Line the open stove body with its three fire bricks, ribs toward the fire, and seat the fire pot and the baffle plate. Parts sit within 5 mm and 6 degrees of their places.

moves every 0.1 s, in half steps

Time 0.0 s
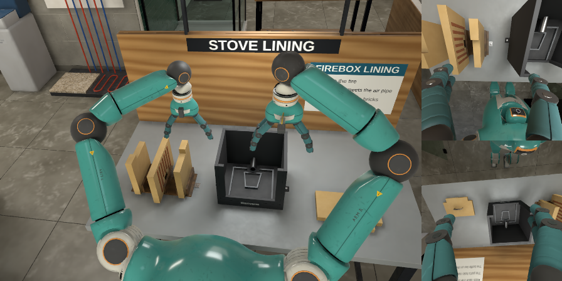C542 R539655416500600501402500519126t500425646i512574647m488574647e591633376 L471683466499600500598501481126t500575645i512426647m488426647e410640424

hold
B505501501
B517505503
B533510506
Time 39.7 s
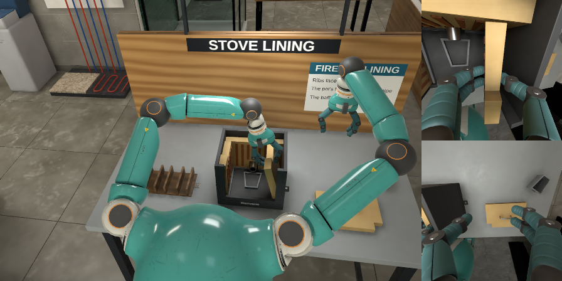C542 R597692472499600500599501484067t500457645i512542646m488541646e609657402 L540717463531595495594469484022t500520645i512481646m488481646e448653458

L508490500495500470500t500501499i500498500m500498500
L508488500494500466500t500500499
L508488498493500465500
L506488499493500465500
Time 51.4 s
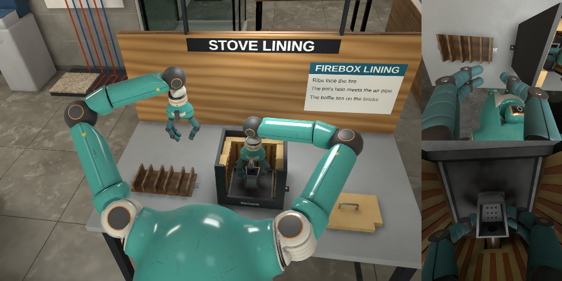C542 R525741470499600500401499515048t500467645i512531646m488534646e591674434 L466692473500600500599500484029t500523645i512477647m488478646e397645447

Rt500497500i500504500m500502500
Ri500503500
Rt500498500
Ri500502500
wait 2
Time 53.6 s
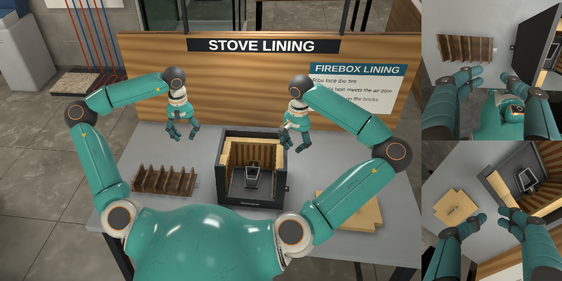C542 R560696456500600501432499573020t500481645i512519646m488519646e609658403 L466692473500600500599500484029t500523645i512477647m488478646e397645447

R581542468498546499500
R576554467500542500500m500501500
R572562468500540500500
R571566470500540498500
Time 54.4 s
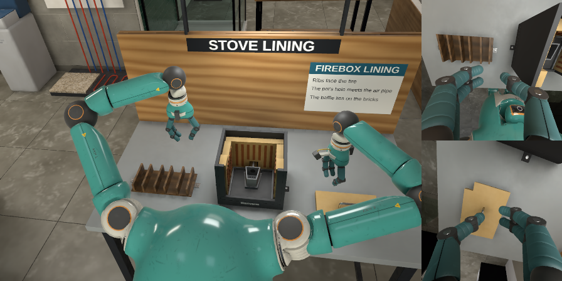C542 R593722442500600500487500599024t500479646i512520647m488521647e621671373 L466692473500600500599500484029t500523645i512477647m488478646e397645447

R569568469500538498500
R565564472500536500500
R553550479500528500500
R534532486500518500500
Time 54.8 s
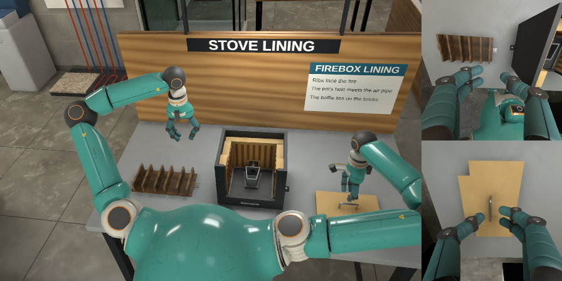C542 R607735437500600500512500599024t500479646i512520647m488521647e621673363 L466692473500600500599500484029t500523645i512477647m488478646e397645447

R517516492
hold
hold
hold
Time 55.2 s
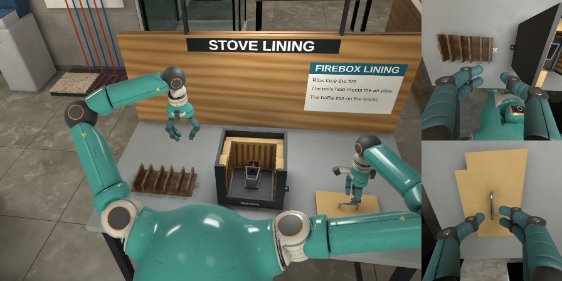C542 R609737435500600500515500599024t500479646i512520647m488521647e621673362 L466692473500600500599500484029t500523645i512477647m488478646e397645447

R498512500500502500500
R496528501
R496540501
R498544500t500504500i500496500m500495500
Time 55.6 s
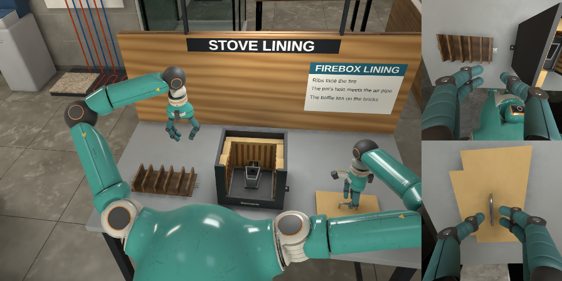C542 R608743436500600500516500599024t500479646i512520647m488520647e621674363 L466692473500600500599500484029t500523645i512477647m488478646e397645447

R500536500t500505500i500495500m500494500
R500524500t500505500i500495500
R500512500t500505500i500495500m500494500
Rt500505500i500495500m500494500
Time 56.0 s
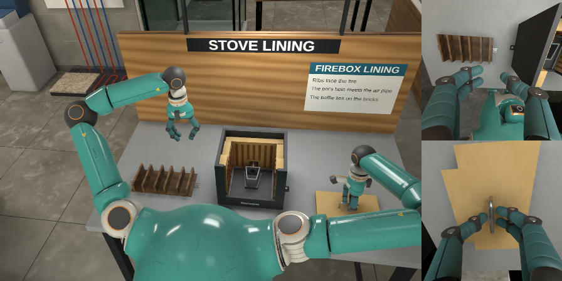C542 R608748436500600500516500599011t500485646i512514647m488514647e621674364 L466692473500600500599500484029t500523645i512477647m488478646e397645447

Rt500505500i500495500m500494500
Rt500505500i500495500m500494500
Rt500505500i500495500m500494500
Rt500505500i500495500m500495500
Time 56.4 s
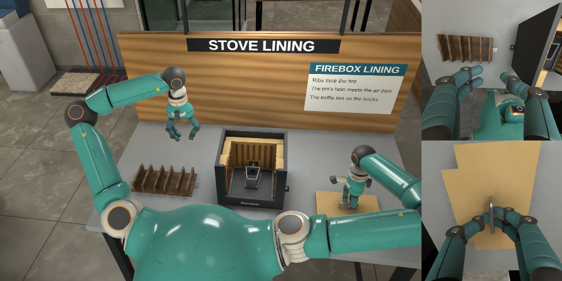C542 R608748436500600500516500599000t500491646i512508647m488507647e621674363 L466692473500600500599500484029t500523645i512477647m488478646e397645447

Rt500501500i500495500
Rt500510495i500494497m500492496
Rt500519489i500487493m500485492
Rt500526483i500482489m500480488
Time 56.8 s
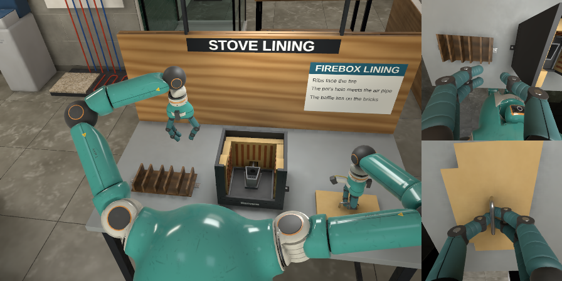C542 R608748436500600500516500599000t500496643i512504645m488503646e621674363 L466692473500600500599500484029t500523645i512477647m488478646e397645447

Rt500522486
Rt500520488m500482490
R498494500t500519488
hold
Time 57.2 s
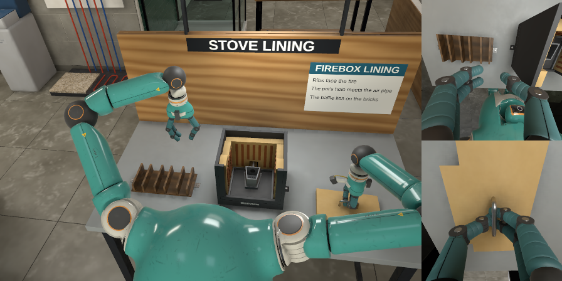C542 R608748436500600500516500599000t500499642i512503644m488502645e621674364 L466692473500600500599500484029t500523645i512477647m488478646e397645447

R500494500
hold
hold
hold
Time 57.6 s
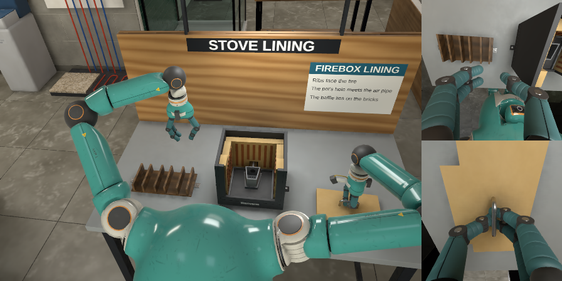C542 R608748436500600500516500599000t500499642i512503644m488502645e621674363 L466692473500600500599500484029t500523645i512477647m488478646e397645447

R498486500
R498472500
R491450504e500502500
R484426510e501504506
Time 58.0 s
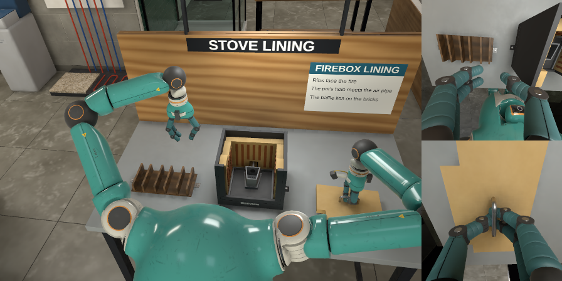C542 R607740436500600500516500599000t500499642i512503644m488502645e621674363 L466692473500600500599500484029t500523645i512477647m488478646e397645447

R473410517
R464404521
R461402524
R461402526
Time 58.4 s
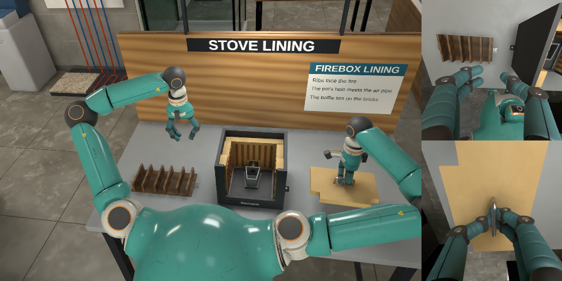C542 R600720441500600500516500599000t500499642i512503644m488502645e621672369 L466692473500600500599500484029t500523645i512477647m488478646e397645447

R461402526
R459402526
R457408525
R451416526e481466558
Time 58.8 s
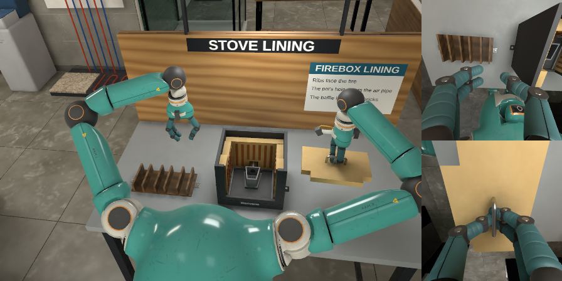C542 R590700447500600500516500599000t500499642i512503644m488502645e619667380 L466692473500600500599500484029t500523645i512477647m488478646e397645447

R442432531e477464559
R432448533500498500500e473466560
R420468536e469470565
R411480538e465472566
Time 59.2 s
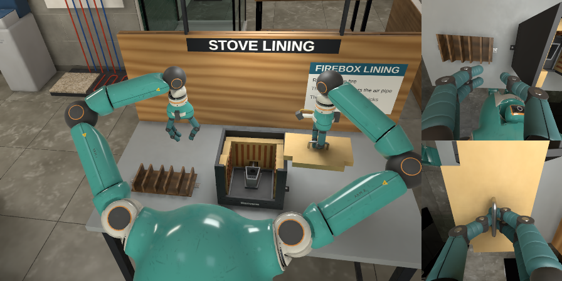C542 R575690454500600500516500599000t500499642i512503644m488502645e613660394 L466692473500600500599500484029t500523645i512477647m488478646e397645447

R405490540e461474567
R402494538e455476569
R401494541e449476568
R401496541e442476568
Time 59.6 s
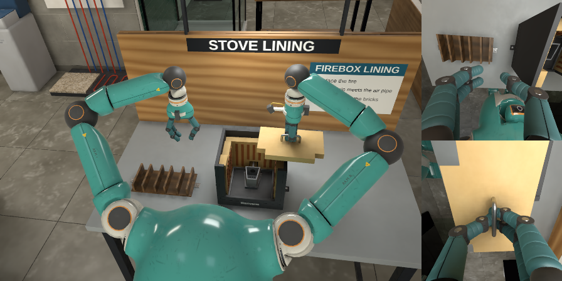C542 R553689463500600499516500599000t500499642i512503644m488502645e604655409 L466692473500600500599500484029t500523645i512477647m488478646e397645447

R402498538500500502500e441478562
R404502538
R410508536
R419512532
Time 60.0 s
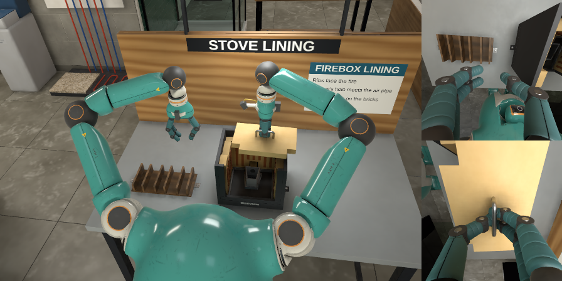C542 R533691471500600499516501599000t500499642i512503644m488502645e590651422 L466692473500600500599500484029t500523645i512477647m488478646e397645447

R438512523i500485492
R460508514
R481502507
hold
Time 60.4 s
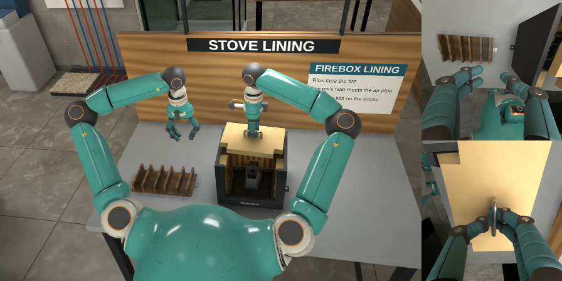C542 R526693473500600499516501599000t500499642i512503644m488502645e583651428 L466692473500600500599500484029t500523645i512477647m488478646e397645447

hold
R502498500
hold
hold
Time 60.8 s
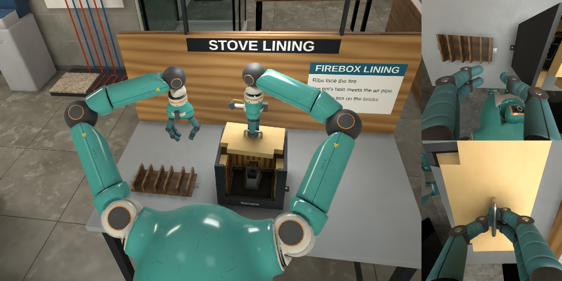C542 R526693474499600499516501599000t500499642i512503644m488502645e583651428 L466692473500600500599500484029t500523645i512477647m488478646e397645447

hold
R502500500
hold
hold
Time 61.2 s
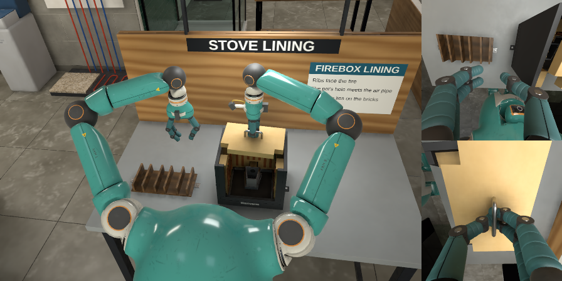C542 R526694474499600499516501599000t500499642i512503644m488502645e584652428 L466692473500600500599500484029t500523645i512477647m488478646e397645447

hold
R500500498500498500500
R497504497500494498500
R497508497500492498500
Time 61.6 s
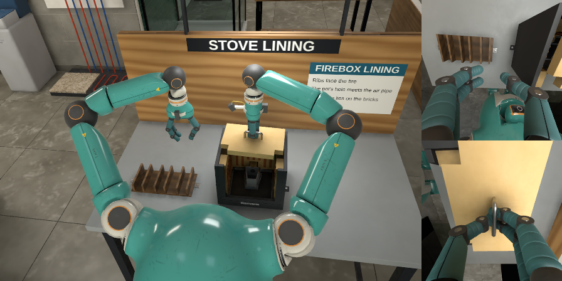C542 R526694473500600499513501599000t500499642i512503644m488502645e584652428 L466692473500600500599500484029t500523645i512477647m488478646e397645447

R497512497500492498500e500498498
R500512498
R500512502
R502508508
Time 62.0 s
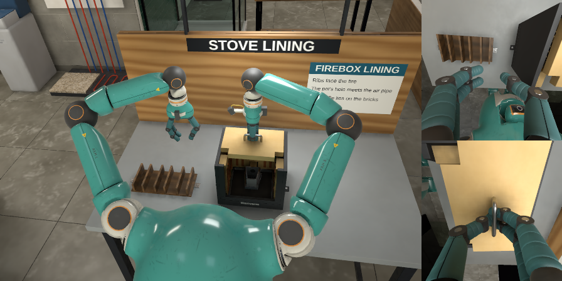C542 R526698473501600499510501599000t500499642i512503644m488502645e584652428 L466692473500600500599500484029t500523645i512477647m488478646e397645447

R500508510
R499510506
R500516502
R500522498
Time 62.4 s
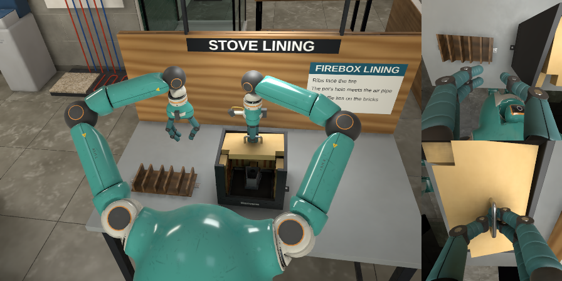C542 R526701474501600499510501599000t500499642i512502644m488501645e584654429 L466692473500600500599500484029t500523645i512477647m488478646e397645447

R499524496
R499518496
R501512498
R500506500
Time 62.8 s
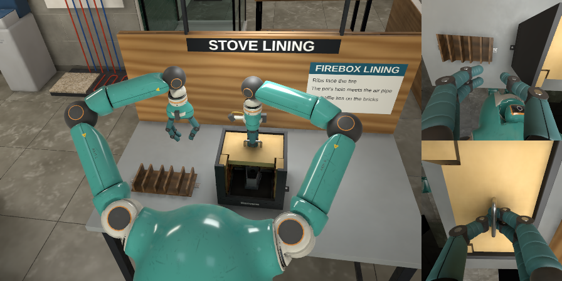C542 R526705474501600499510501599000t500499642i512502644m488501645e585656430 L466692473500600500599500484029t500523645i512477647m488478646e397645447

hold
hold
R500502502t500507497i500495498m500495497
Rt500495503i500504502m500504502
R500500500t500486503i500513502m500513502
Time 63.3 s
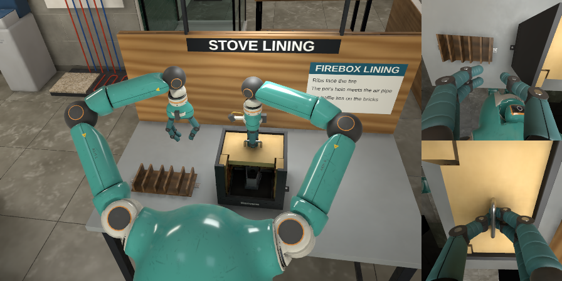C542 R526705474501600499510501599000t500496644i512504645m488503646e585656430 L466692473500600500599500484029t500523645i512477647m488478646e397645447

Rt500481502i500517502m500516501
Rm500516501
Rt500489500i500510500m500513500
Rt500496500i500507500m500507500
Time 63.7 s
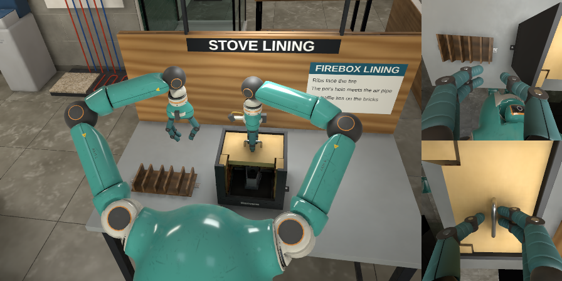C542 R526705474501600499510501599024t500478645i512519646m488520646e585656430 L466692473500600500599500484029t500523645i512477647m488478646e397645447

Ri500506500m500505500
Ri500505501
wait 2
R500500502i500502501m500500501
Rm500499500
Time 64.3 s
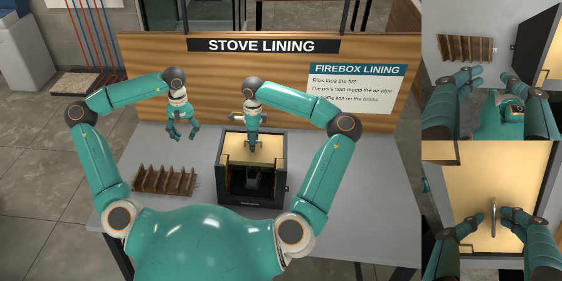C542 R526705474501600499510501599028t500477645i512522646m488523646e585656430 L466692473500600500599500484029t500523645i512477647m488478646e397645447

Rm500498500
R500496500t500493500i500509501m500506500
R500488500i500510501
R500472498t500495500i500506500m500505500
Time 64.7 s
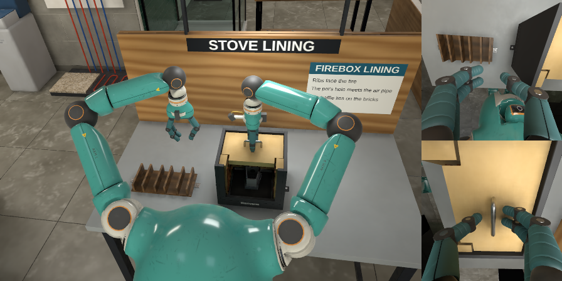C542 R526704474501600499510501599037t500473645i512529647m488526647e585655430 L466692473500600500599500484029t500523645i512477647m488478646e397645447

R499456494i500500499
R495442487t500492500i500505499m500508500
R490432476t500490500i500508500m500510500e486466485
R486428466t500491500m500509500e487462481
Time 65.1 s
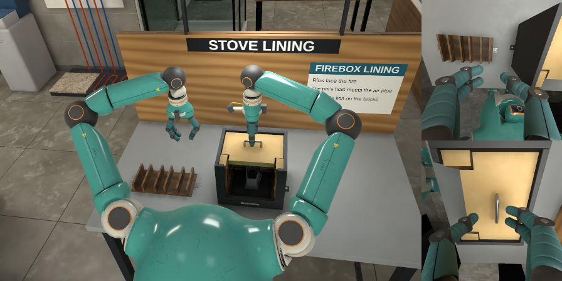C542 R525692471501600499510501599050t500466645i512534646m488533647e583650428 L466692473500600500599500484029t500523645i512477647m488478646e397645447

R484428461e487464481
R487438462
R489458474
R492474485
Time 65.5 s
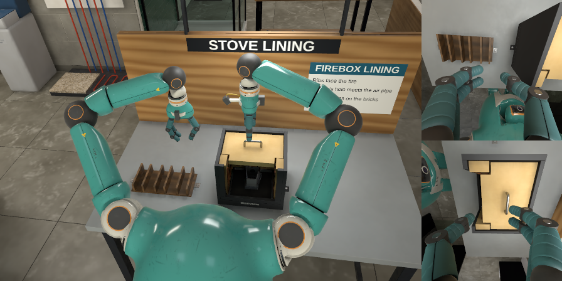C542 R522679463501600499510501599059t500461645i512538647m488538647e581644424 L466692473500600500599500484029t500523645i512477647m488478646e397645447

hold
R500498500
hold
hold
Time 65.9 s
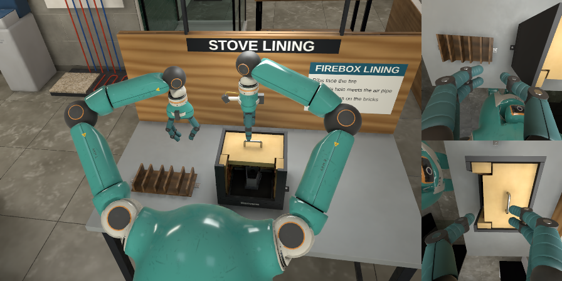C542 R521678463501600499510501599059t500461645i512538647m488538647e580644424 L466692473500600500599500484029t500523645i512477647m488478646e397645447

hold
hold
hold
hold
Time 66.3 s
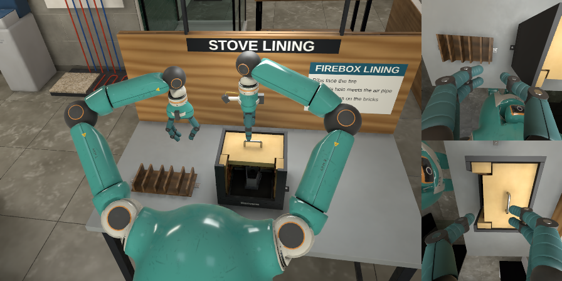C542 R521678463501600499510501599059t500461645i512538647m488538647e580644424 L466692473500600500599500484029t500523645i512477647m488478646e397645447

hold
hold
hold
hold
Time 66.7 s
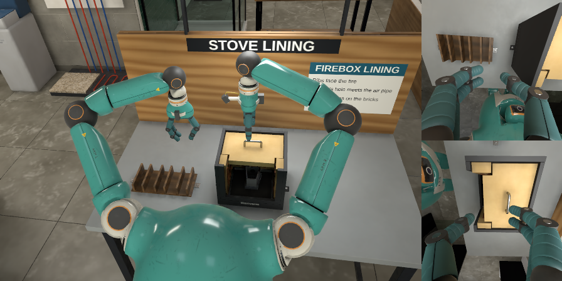C542 R521678463501600499510501599059t500461645i512538647m488538647e580644424 L466692473500600500599500484029t500523645i512477647m488478646e397645447

done
